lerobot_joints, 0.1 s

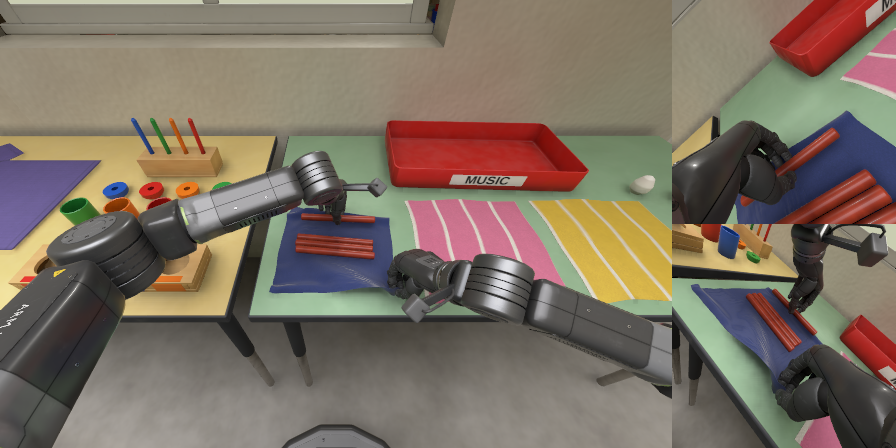R joints 50 53 -58 134 37 -70 52, 411 -125 21, 3 12 -99, 93 37 8, 0, tips 15 45 122, 21 56 125, 4 55 124, -13 52 122, -27 54 109. L joints 81 17 -79 83 43 -72 61, 602 -5 35, 0 -4 -100, -99 14 0, 13, tips 17 -35 123, 21 -63 125, 4 -63 124, -12 -61 122, -28 -61 109. Torso joints 207. Base. Head 0 40. Camera 141 0 512, 68 0 -74, 0 -100 0
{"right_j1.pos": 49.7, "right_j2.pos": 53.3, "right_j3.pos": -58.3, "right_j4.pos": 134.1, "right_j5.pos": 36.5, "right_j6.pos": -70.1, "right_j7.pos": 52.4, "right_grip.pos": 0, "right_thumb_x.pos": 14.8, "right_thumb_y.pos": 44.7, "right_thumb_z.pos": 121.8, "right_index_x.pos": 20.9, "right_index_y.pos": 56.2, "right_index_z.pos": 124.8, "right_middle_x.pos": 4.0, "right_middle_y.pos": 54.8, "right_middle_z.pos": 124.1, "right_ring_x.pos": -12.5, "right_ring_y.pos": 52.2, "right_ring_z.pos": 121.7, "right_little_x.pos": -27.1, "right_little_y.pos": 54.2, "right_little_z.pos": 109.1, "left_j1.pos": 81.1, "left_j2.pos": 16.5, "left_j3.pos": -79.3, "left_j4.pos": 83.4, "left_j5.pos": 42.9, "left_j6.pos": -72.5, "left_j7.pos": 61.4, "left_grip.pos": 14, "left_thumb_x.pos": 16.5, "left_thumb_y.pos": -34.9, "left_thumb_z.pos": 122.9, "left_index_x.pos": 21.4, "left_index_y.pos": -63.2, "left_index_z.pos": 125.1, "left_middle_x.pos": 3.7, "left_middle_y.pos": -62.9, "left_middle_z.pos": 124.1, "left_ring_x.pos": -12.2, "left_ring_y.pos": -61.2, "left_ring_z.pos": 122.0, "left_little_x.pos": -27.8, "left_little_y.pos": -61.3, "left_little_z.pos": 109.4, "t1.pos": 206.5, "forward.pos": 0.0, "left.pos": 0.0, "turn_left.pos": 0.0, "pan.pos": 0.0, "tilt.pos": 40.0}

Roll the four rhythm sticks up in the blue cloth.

{"right_j1.pos": 49.7, "right_j2.pos": 53.3, "right_j3.pos": -58.3, "right_j4.pos": 134.1, "right_j5.pos": 36.5, "right_j6.pos": -70.2, "right_j7.pos": 52.4, "right_grip.pos": 0, "right_thumb_x.pos": 16.0, "right_thumb_y.pos": 50.0, "right_thumb_z.pos": 119.8, "right_index_x.pos": 20.2, "right_index_y.pos": 51.3, "right_index_z.pos": 123.4, "right_middle_x.pos": 4.0, "right_middle_y.pos": 54.4, "right_middle_z.pos": 124.0, "right_ring_x.pos": -12.5, "right_ring_y.pos": 53.0, "right_ring_z.pos": 121.7, "right_little_x.pos": -27.0, "right_little_y.pos": 54.2, "right_little_z.pos": 109.1, "left_j1.pos": 81.8, "left_j2.pos": 17.5, "left_j3.pos": -79.0, "left_j4.pos": 87.1, "left_j5.pos": 43.3, "left_j6.pos": -75.5, "left_j7.pos": 63.6, "left_grip.pos": 0, "left_thumb_x.pos": 17.2, "left_thumb_y.pos": -49.8, "left_thumb_z.pos": 117.8, "left_index_x.pos": 20.9, "left_index_y.pos": -53.0, "left_index_z.pos": 122.0, "left_middle_x.pos": 3.9, "left_middle_y.pos": -60.8, "left_middle_z.pos": 123.4, "left_ring_x.pos": -11.9, "left_ring_y.pos": -58.1, "left_ring_z.pos": 121.0, "left_little_x.pos": -27.7, "left_little_y.pos": -61.3, "left_little_z.pos": 109.4, "t1.pos": 206.5, "forward.pos": 0.0, "left.pos": 0.0, "turn_left.pos": 0.0, "pan.pos": 0.1, "tilt.pos": 40.0}
